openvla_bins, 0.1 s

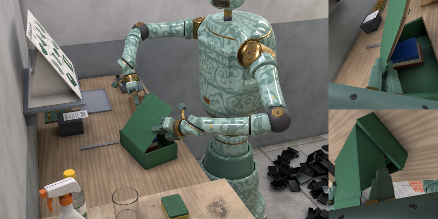R -117 -6 1697, 24 97 -1, 4 0 100, 0. L -35 85 1517, -73 11 67, 64 46 62, 7. Base. Camera 917, -2 -89 -46

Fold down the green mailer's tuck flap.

133 116 121 131 109 136 0 129 128 128 127 127 130 9 128 128 128
